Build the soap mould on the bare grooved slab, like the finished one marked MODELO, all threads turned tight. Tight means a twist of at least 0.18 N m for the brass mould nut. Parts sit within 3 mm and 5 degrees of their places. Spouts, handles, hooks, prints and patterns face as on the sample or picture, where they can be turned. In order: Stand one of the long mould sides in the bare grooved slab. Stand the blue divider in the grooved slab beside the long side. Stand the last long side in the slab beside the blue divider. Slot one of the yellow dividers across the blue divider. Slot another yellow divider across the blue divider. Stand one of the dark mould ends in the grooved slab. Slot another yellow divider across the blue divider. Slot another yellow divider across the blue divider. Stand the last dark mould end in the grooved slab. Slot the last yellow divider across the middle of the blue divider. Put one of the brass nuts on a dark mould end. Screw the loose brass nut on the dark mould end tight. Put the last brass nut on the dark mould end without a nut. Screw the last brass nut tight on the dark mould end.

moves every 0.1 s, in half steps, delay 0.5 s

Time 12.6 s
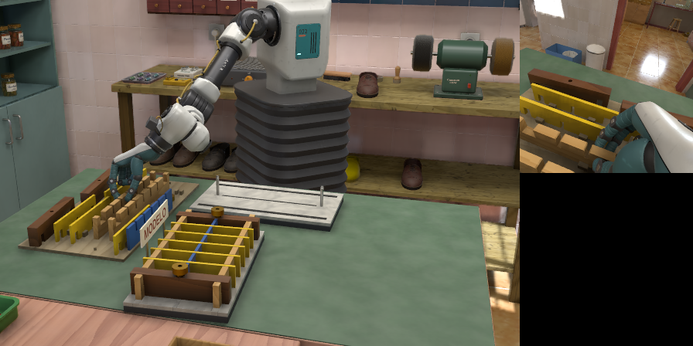C519 R420643615488590457404500526009t515535625i524559626m506560625r490540566l479539559e456613709

Rr500500497l501500498
Rl500500498
Rr500500497l500500498
Rr500498498
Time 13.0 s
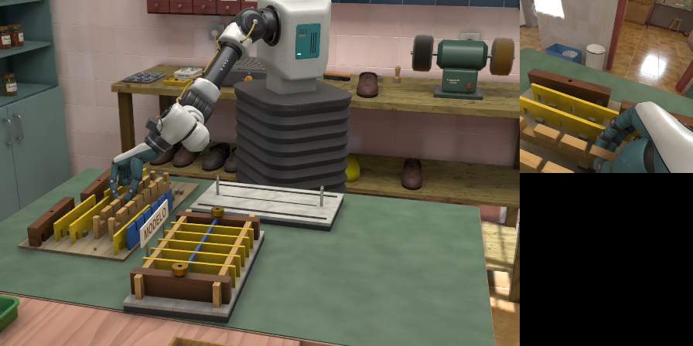C519 R420643615488590458404500526007t515537624i523558626m506559625r490540564l479539558e456613709

Rr500498498
hold
hold
hold
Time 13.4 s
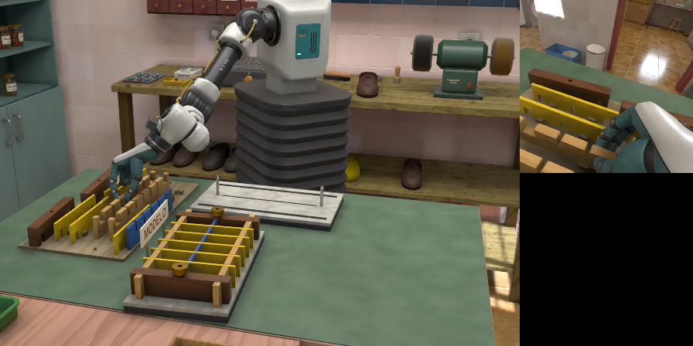C519 R420643615488590458404500526006t515537624i523558625m506559625r490540561l479539555e456613709

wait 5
R501476504
R503454503500498500500
R506422503500496500500
R514404503500492500500
R537402503500482500500
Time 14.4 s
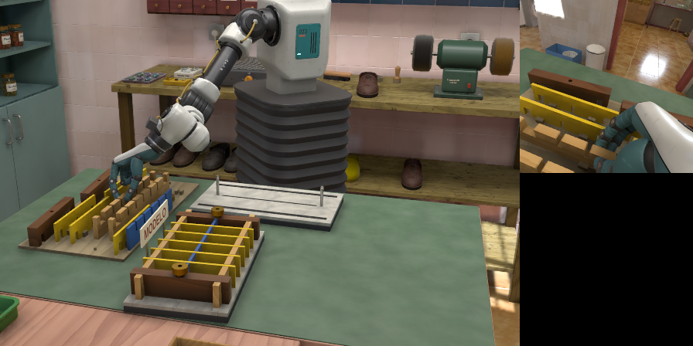C519 R420643615488590458404500526006t515537624i523558625m506559625r490538559l479540553e456613709

R559420503501470499500
R572440502501464499500
R576460500500460500500
R576478500500460500500
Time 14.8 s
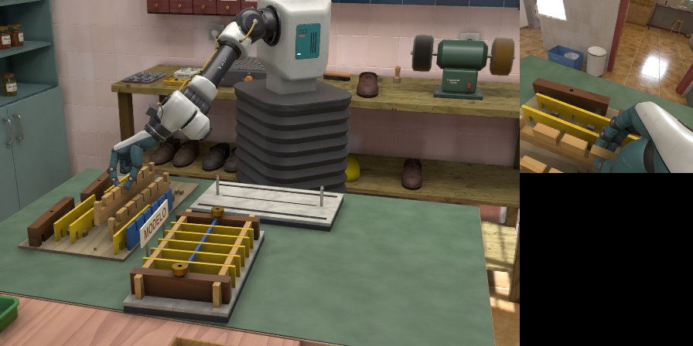C519 R421633614489590457403500525006t515537624i523558625m506559625r490538559l479540553e453610708

R576488500500460500500
R576492500500460500500
R576496500500460497500
R576496500500460497500
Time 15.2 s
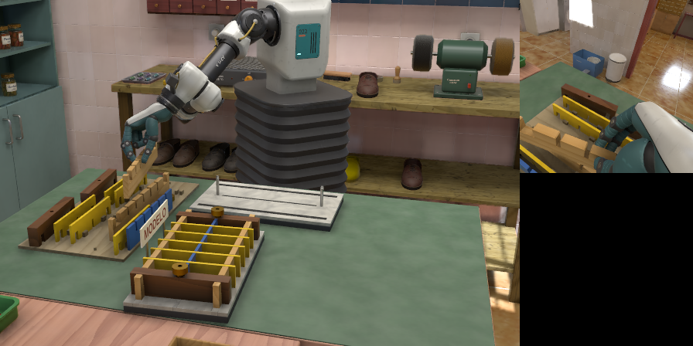C519 R434618614498590456400500504006t515537624i523558625m506559625r490538559l479540553e450607708

R576494500500460500500
R575494499500462500500
R578494499499460499500
R576494500499460499500
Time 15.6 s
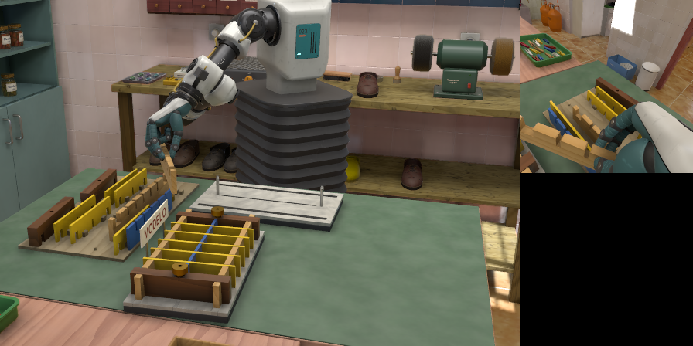C519 R450616614511590458403499475006t515537624i523558625m506559625r490538559l479540553e449609710

R576496500500462500500
R576494498501462499500
R576496498501460499500
R576498498500460500500
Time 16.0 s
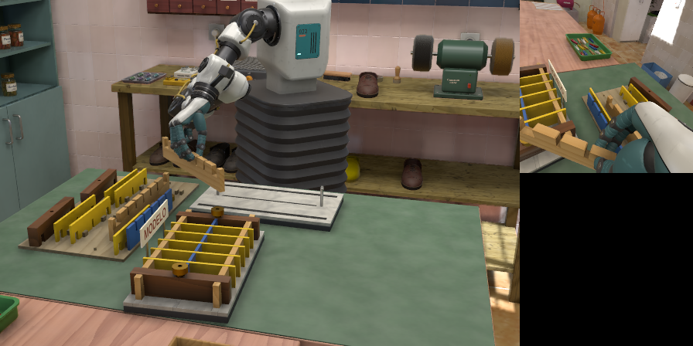C519 R466616613523590463414500449006t515537624i523558625m506559625r490538559l479540553e453613711

R578506499499460499500
R576518500499462499500
R574532500500462500500
R566552499500466500500
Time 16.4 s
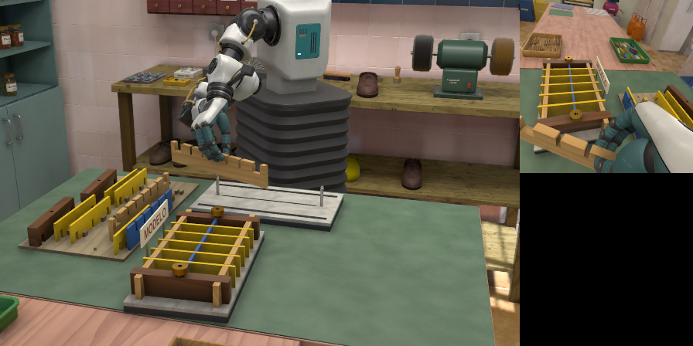C519 R482616613533590471432501426006t515537624i523558625m506559625r490538559l479540553e459616710

R555568499499472499500
R533566502499484499500
R511546503
R501520504500500500500
